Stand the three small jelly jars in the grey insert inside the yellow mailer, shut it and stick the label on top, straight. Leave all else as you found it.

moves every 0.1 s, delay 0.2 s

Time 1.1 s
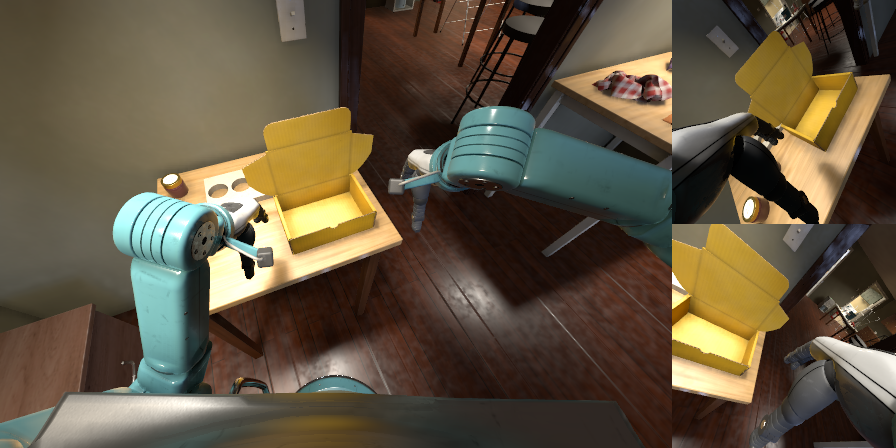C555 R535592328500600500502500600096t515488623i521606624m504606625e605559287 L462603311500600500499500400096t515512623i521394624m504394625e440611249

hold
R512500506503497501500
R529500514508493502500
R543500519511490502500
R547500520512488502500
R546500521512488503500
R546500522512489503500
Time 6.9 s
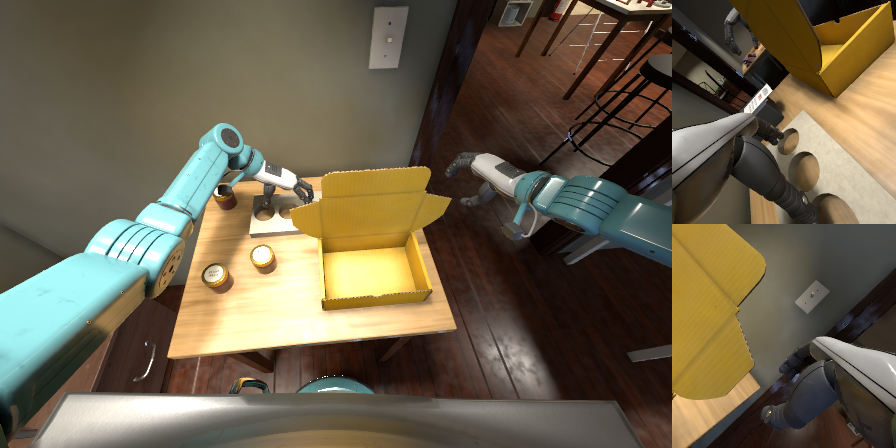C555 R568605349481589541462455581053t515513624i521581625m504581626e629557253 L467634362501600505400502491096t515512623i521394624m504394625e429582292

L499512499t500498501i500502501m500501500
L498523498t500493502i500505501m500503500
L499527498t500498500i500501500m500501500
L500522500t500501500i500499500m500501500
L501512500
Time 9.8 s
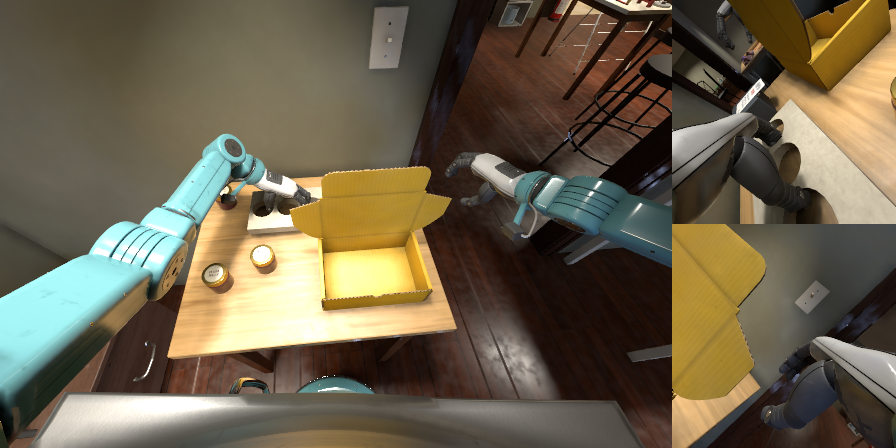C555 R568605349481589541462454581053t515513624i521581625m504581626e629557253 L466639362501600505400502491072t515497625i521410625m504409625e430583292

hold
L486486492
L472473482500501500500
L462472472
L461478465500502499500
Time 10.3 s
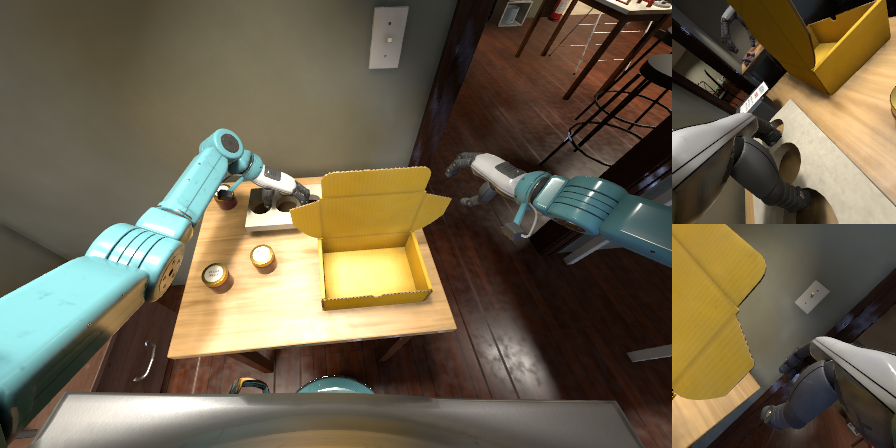C555 R568605349481589541462454581053t515513624i521581625m504581626e629557253 L464635361501600505400502491072t515497625i521410625m504409625e427584290

L463484459
L468486455499502500500
L475488451
L482490447499501500500
L491492445499502500500
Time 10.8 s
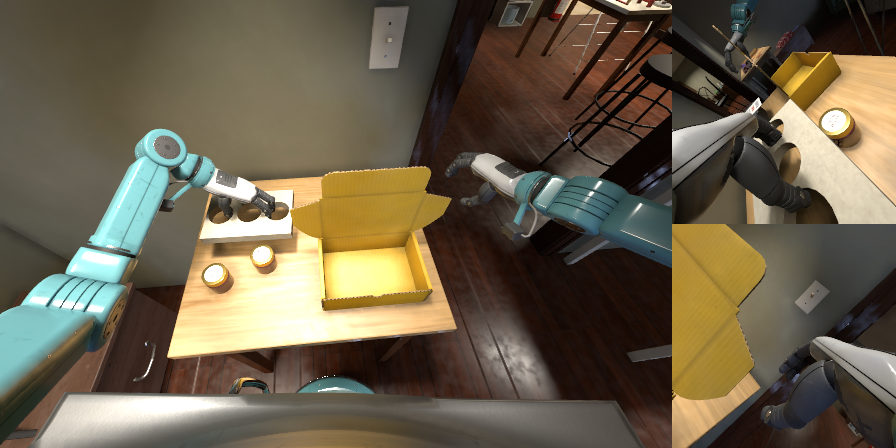C555 R568605349481589541462454581053t515513624i521581625m504581626e629557253 L446624342501600506400502493072t515497625i521410625m504409625e408592274

L501493444e484511457
L514495446e493511461
L525496451499501499500e500511467
L537496461e508511480
L547497470499501500500e517513493
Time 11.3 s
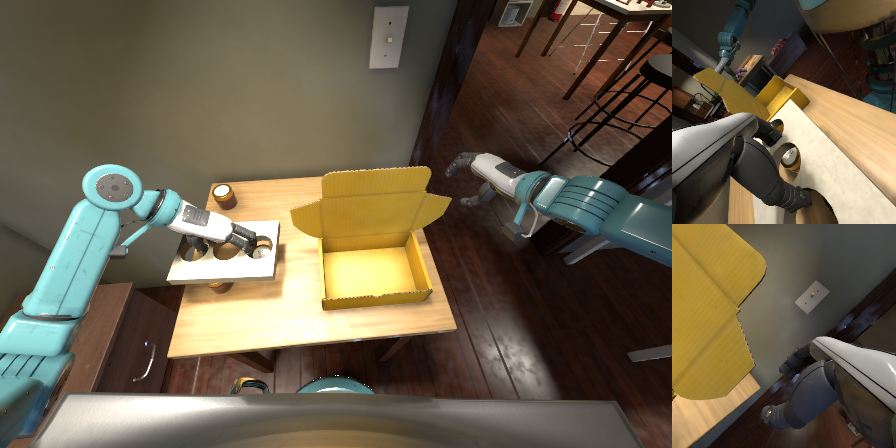C555 R568604349481589541462454581053t515513624i521581625m504581626e629557253 L443620315501600506400501495072t515497625i521410625m504409625e397597252

L553498482499501500500e525514506
L556499491e532513514
L557499498e536512519
L557500502e539510520
L557500506e541507521
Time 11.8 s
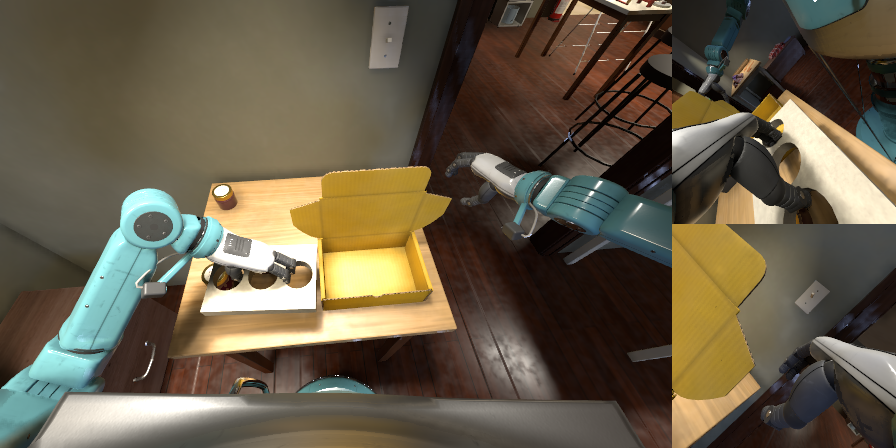C555 R568604349481589541462455581053t515513624i521581625m504581626e629557253 L467619301501600505400501497072t515497625i521410625m504409625e407603250

L557500509500499499500e541503521
L556501512501498499500e531496527
L555502513501498499500e521489533
L552504515500498499500e516483537
L548505516500497499500e517482534
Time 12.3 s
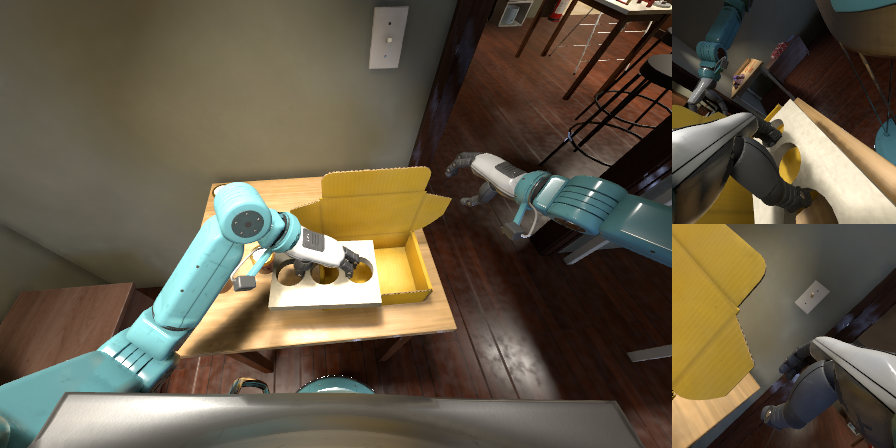C555 R568605349481589541462454581053t515513624i521581625m504581626e629557253 L497619304501600505400501495072t515497625i521410625m504409625e427606262

L537508515e518487523
L526509513501498499500
L513506508
hold
hold
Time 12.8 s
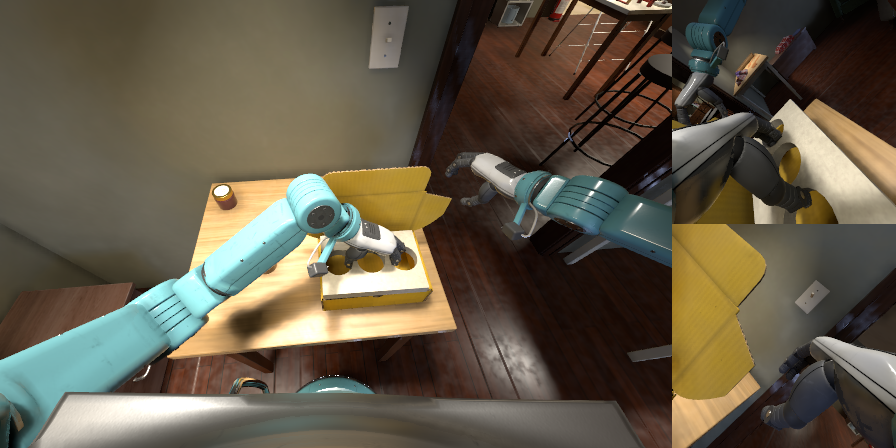C555 R568604349481589541462455581053t515513624i521581625m504581626e629557253 L519622312501600505400501492072t515497625i521410625m504409625e437599276

hold
hold
L499503505500499500500
L498508509
L498517508
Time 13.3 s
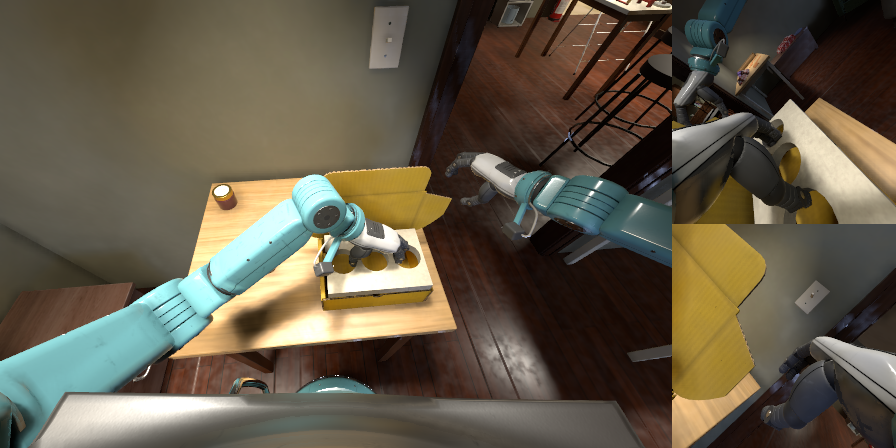C555 R568604349481589541462454581053t515513624i521581625m504581626e629557253 L520623312502600506400502491072t515497625i521410625m504409625e438599276

L499525504
L500530500
L500530499
L500527500
L500523500
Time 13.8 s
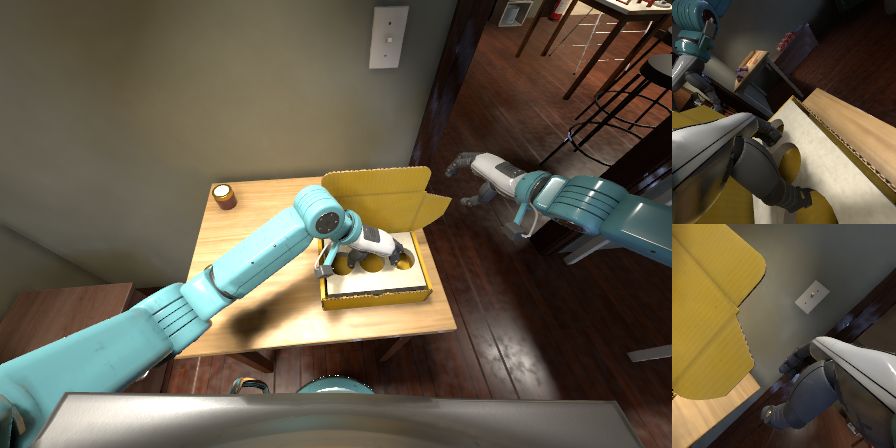C555 R568604349481589541462454581053t515513624i521581625m504581626e629557253 L520632315501600505400502490072t515497625i521410625m504409625e437600274

L500517500
L500512500t501487500i499507500m500504500
L500507500t500496500i500502500m500501500
Lt500501500i500499500m500499500
Lt500501500i500499500m500499500
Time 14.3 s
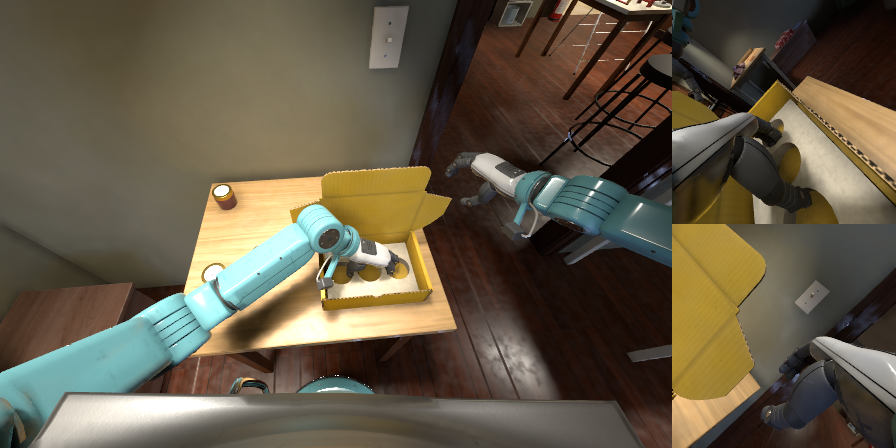C555 R568604349481589541462454581053t515513624i521581625m504581626e629557253 L519643315501600506400502491072t515497625i521410625m504409625e437602271

Lt500502500i500498500m500498500
Lt500502500i500498500m500498500
Lt500506500i500494500m500494500
Lt500510500i500493500m500493500
Lt500510499
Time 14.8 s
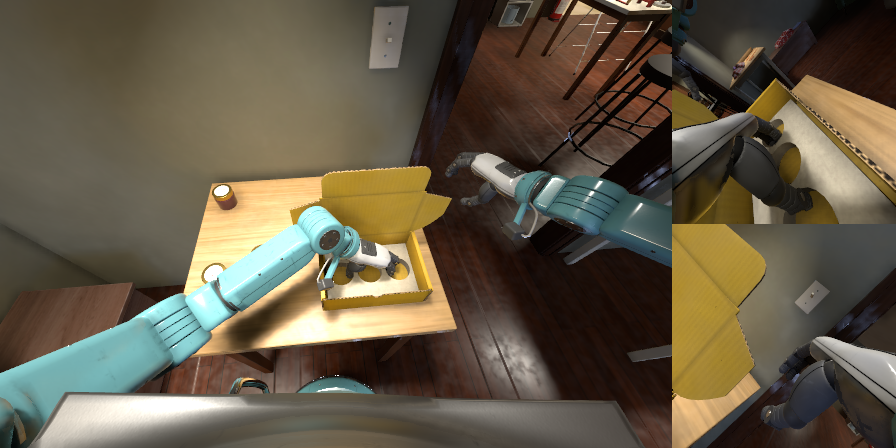C555 R568604349481589541462454581053t515513624i521581625m504581626e629557253 L520644315501600506400502490078t515499624i521406625m504406625e437602271

Lt500507499
Lt500503499
Lt500498500
Lt500496501
hold
hold
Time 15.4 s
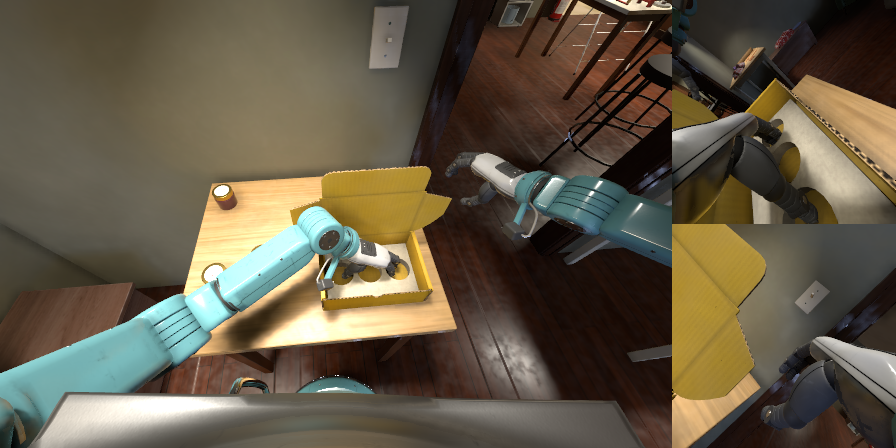C555 R568604349481589541462454581053t515513624i521581625m504581626e629557253 L519644315501600506400502490095t515510624i521400625m504400625e437602271

L500481500
L498463499t500497500i500503500m500503500
L490456498500499501500t500495500i500506500m500505500
L480459497499499501500
L467467494499498501500t500496500i500503500m500504500e471493505
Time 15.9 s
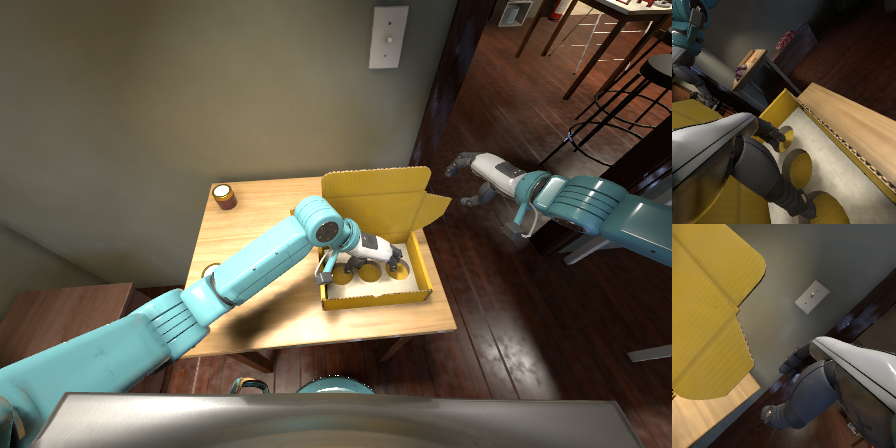C555 R568604349481589541462454581053t515513624i521581625m504581626e629557253 L519634315501600506400502490089t515505625i521402625m504401625e437601273

L456476493498498500500t500497500i500502500m500501500
L450483493498497500500t500492501i500506501m500503500
L448486494498497500500t500498500i500502500m500501500
L447488495498497500500t500501500i500499500
L446490497497497499500
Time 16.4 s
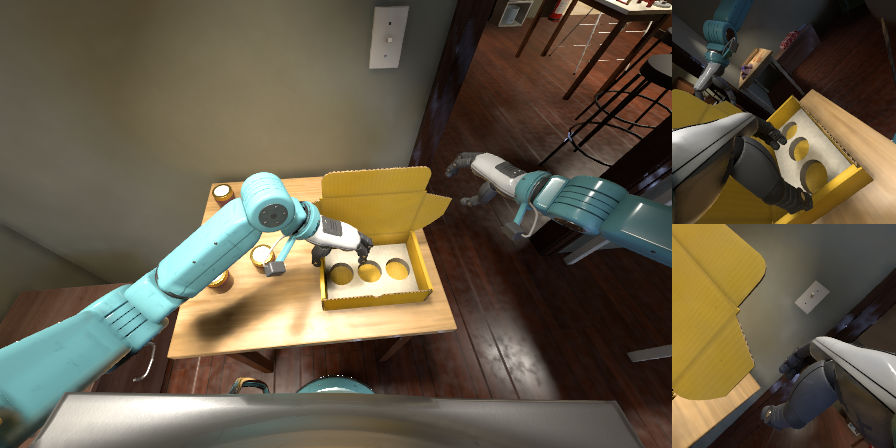C555 R568604349481589541462454581053t515513624i521581625m504581626e629557253 L499620312501600504401501486075t515498625i521409626m504406625e421598273

L445493500497497499500
L446495504498497499500
L447498510498496499500
L449501517498495498500
L453505526498495498500
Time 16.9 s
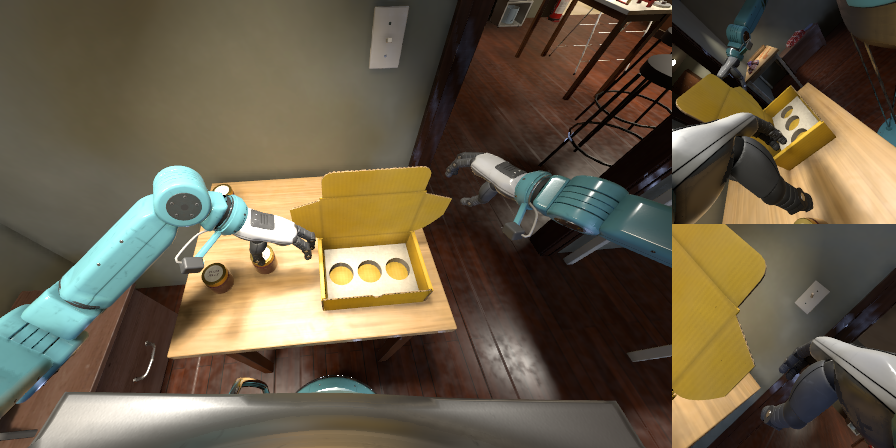C555 R568604349481589541462454581053t515513624i521581625m504581626e629557253 L471615312503600501402503481078t515500625i521407626m504407625e399592264

L458508533499494499500
L464508539499493499500
L468508543499493499500
L470507545500493499500
L471506545500491500500
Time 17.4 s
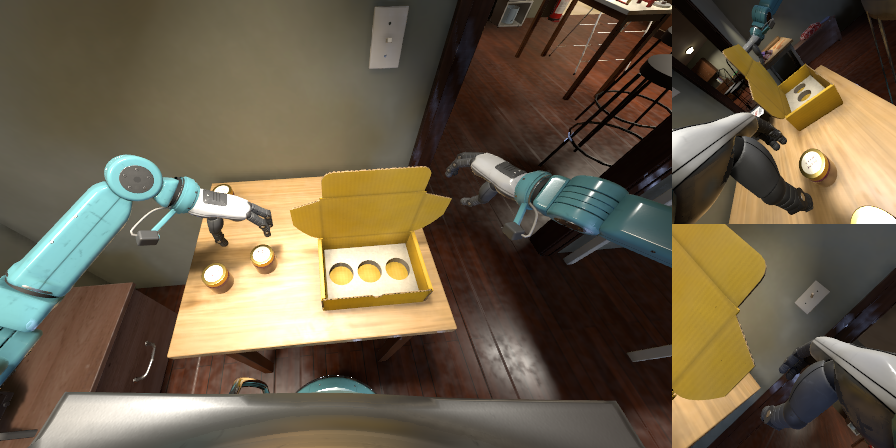C555 R568604349481589541462454581053t515513624i521581625m504581626e629557253 L449618327506600498405506470078t515500625i521407626m504407625e390586261

L471504545501490500500
L471503546501489501500
L471503546501488501500
L472504545502487502500
L472505543502487503500
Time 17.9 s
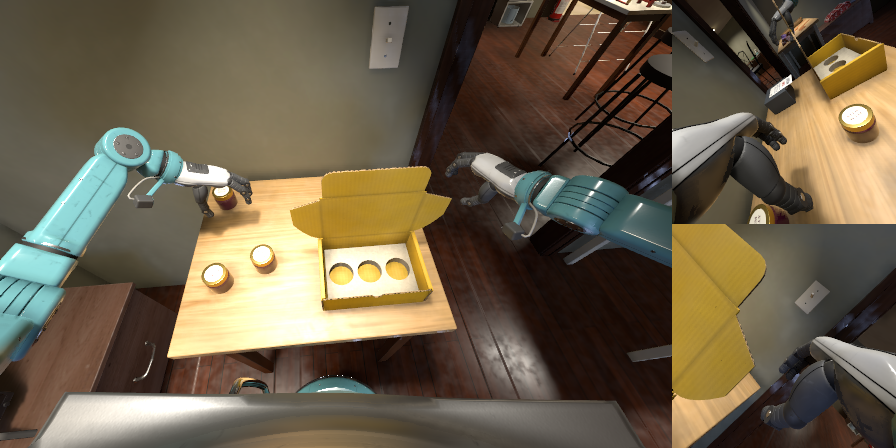C555 R568604349481589541462454581053t515513624i521581625m504581626e629557253 L433621351508600499411507454078t515500625i521407626m504407625e395583273

L474506540502487504500
L480509532502488504500
L487511522502490504500
L493508512
hold
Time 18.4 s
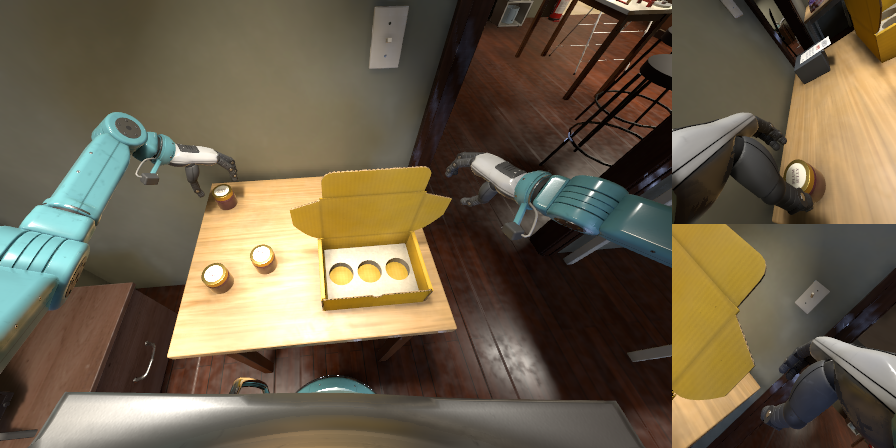C555 R568604349481589541462455581053t515513624i521581625m504581626e629557253 L420624371504600503423504436078t515500625i521407626m504407625e402576285

hold
hold
hold
L500513500t500497500i500504500m500505500
L500526500
L501529500t500497500i500504500m500505500
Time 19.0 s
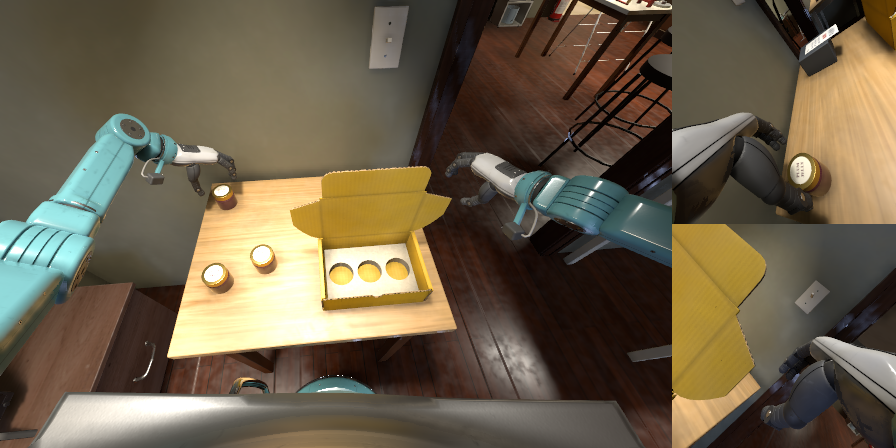C555 R568604349481589541462454581053t515513624i521581625m504581626e629557253 L419626373502600504425504434078t515500625i521407626m504407625e404575287

L500522500t500497500i500503500
L500512500t500497500
L500505500t500499500m500501500
Lt500494500i500504500m500503500
Lt500497500i500503500
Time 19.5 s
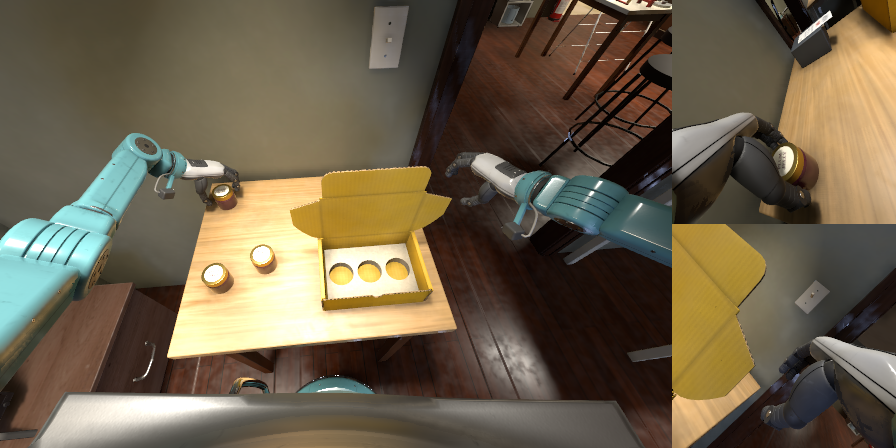C555 R568604349481589541462454581053t515513624i521581625m504581626e629557253 L419637373502600504425504434068t515495625i521412626m504412625e408576289

Lt500497500i500505500m500505500
Lt500497500i500505500m500505500
Lm500505500
Lt500497500i500505500m500505500
Lt500497500i500500499m500505500
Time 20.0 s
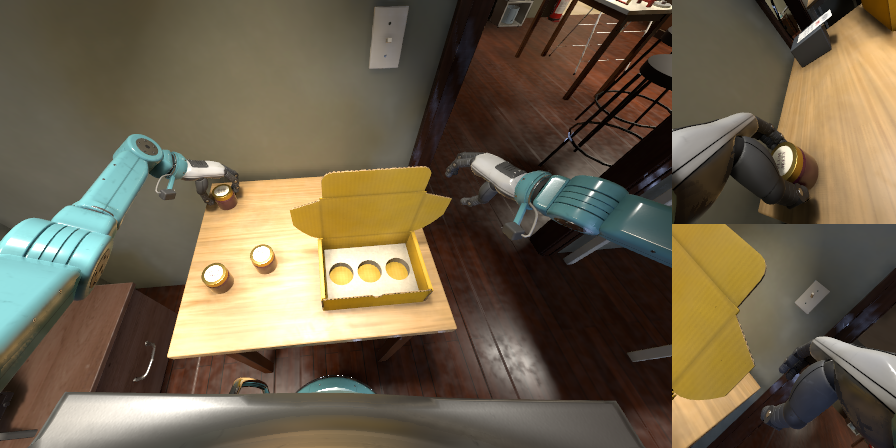C555 R568604349481589541462454581053t515513624i521581625m504581626e629557253 L419637373502600504425504434059t515491625i521418626m504417625e408576289

Lt500496500i500499500m500505500
Lt500496500m500505500
Lt500500499i500502500m500501499
Lt500494499i500506500m500503499
Lt501487498i500510499m500505498
Lt501484498i500510499m500506499
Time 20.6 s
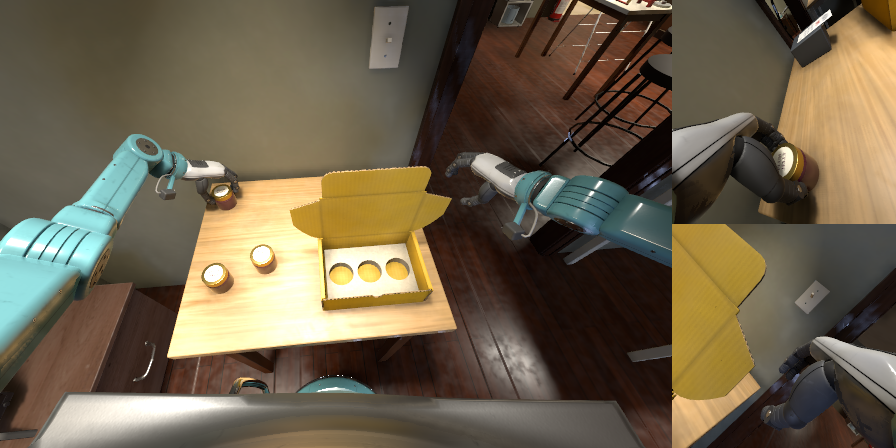C555 R568604349481589541462454581053t515513624i521581625m504581626e629557253 L419637373502600504425504434052t515488625i521419625m504423626e408576289

L500499500
L500496500t501484498i499511499m500508499
L500492500
L500483500
L500477500
L500482500
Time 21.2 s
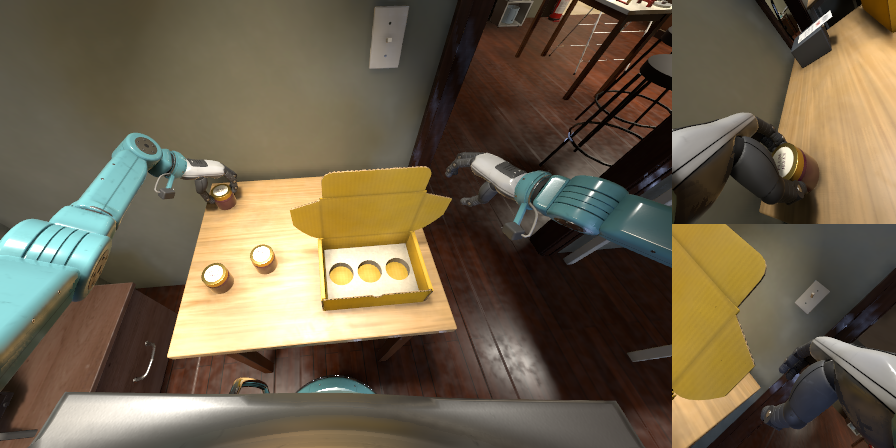C555 R568604349481589541462455581053t515513624i521581625m504581626e629557253 L419636373502600504425504434048t515486624i521423626m504424626e408576288

L500492500
hold
hold
L502477496500499500500
L505455491500498500500
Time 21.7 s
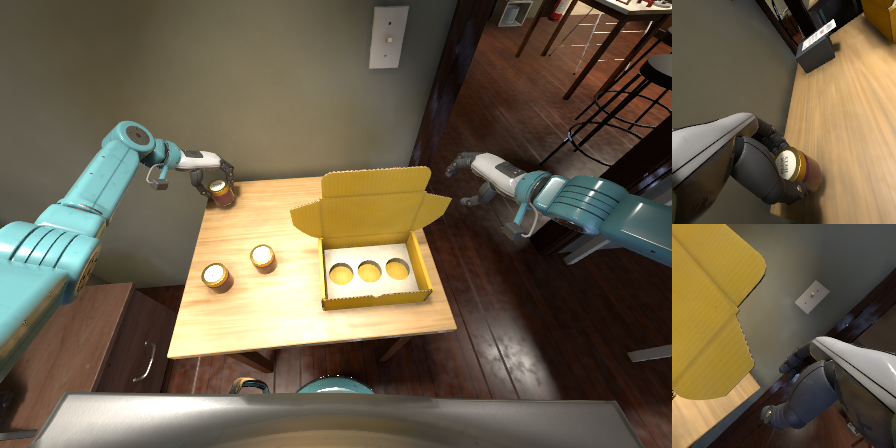C555 R568604349481589541462454581053t515513624i521581625m504581626e629557253 L419630373501600504425504434048t515486624i521424626m504424626e405576287

L510447483
L515453475
L520458469
L524463465t500483498i500508498
L528468461
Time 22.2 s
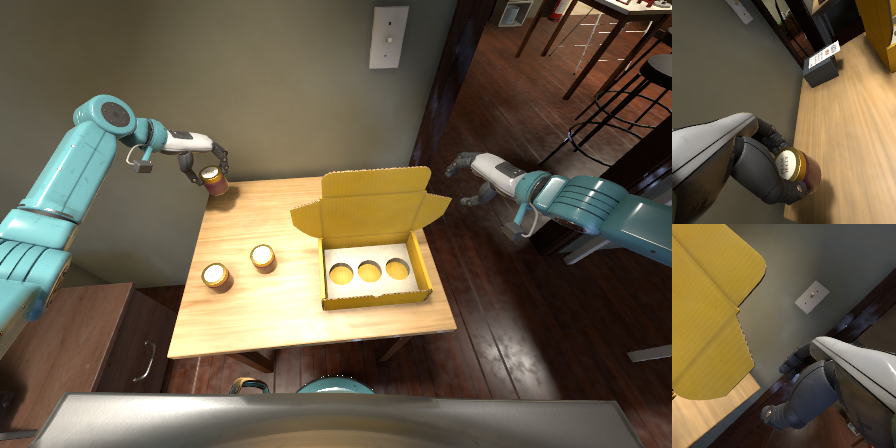C555 R568604349481589541462454581053t515513624i521581625m504581626e629557253 L423611366501600504426504433048t515486624i521424626m504424626e397576281

L530474459499500499500
L533479459
L535483459
L537487459
L539491460499499499500
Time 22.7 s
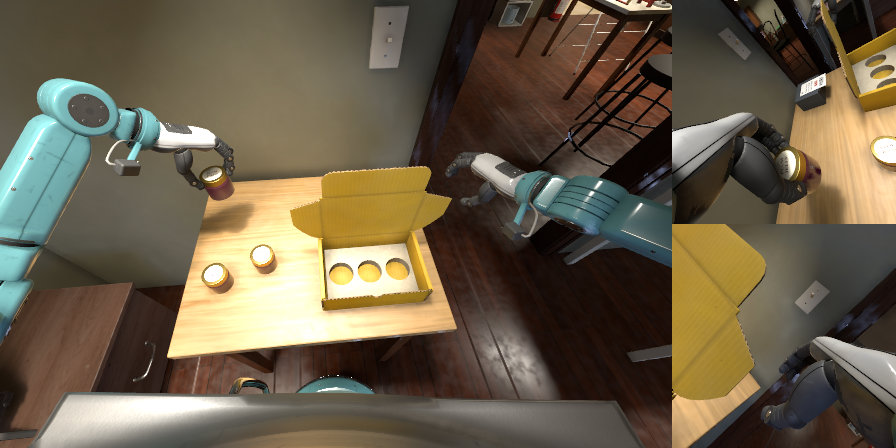C555 R568604349481589541462454581053t515513624i521581625m504581626e629557253 L437595347501600504426504432048t515486624i521424625m504424626e389577272

L542495461
L543499463499499500500
L545502465500498500500
L546504467500497500500
L548507470500497499500
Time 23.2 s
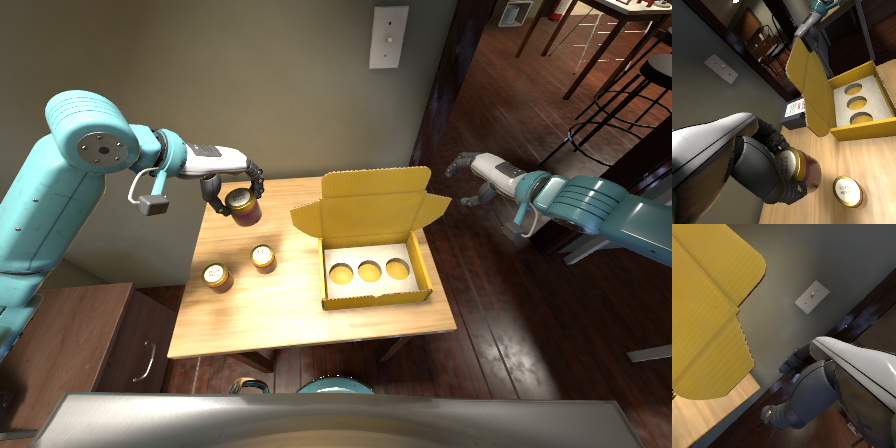C555 R568604349481589541462454581053t515513624i521581625m504581626e629557253 L458591326501600504427504431048t515486624i522424625m504424626e391581270

L549509474499497499500
L551511478499496499500
L552512483500494500500
L553514488500493500500
L553515493500492500500
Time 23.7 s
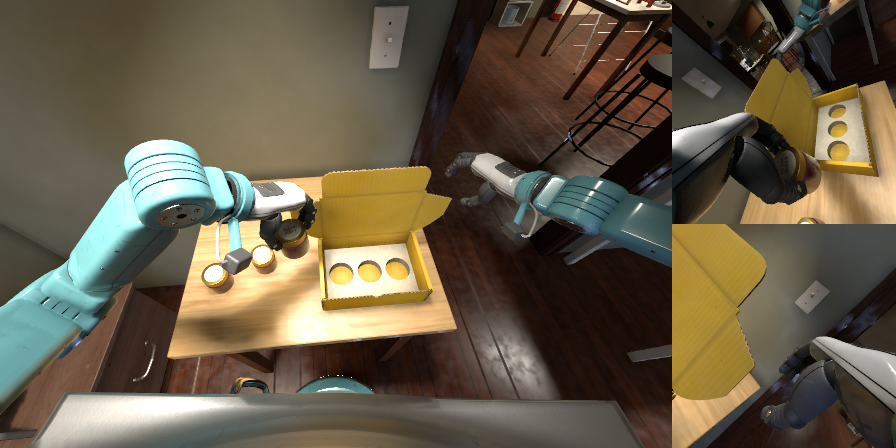C555 R568604349481589541462455581053t515513624i521581625m504581626e629557253 L483596311502600504432504427048t515486624i522424625m504424626e408590276

L554516499500491500500e549504509
L554516505500490500500e546497512
L552517510500489500500e546496508
L551518514501487499500e547496504
L550519517501485499500e544488508
